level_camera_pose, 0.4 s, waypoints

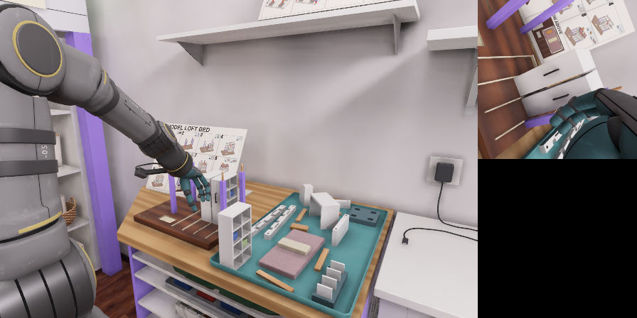R -105 296 688, 25 97 -6, 31 -2 95, 51, tips 13 7 105, 20 71 105, 5 71 105. Base. Camera 438, 0 26 97, 100 2 0
R474574422525597494531498595051t500500500i500500500m500500500 B500500500

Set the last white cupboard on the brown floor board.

R478570414514598486573499568050
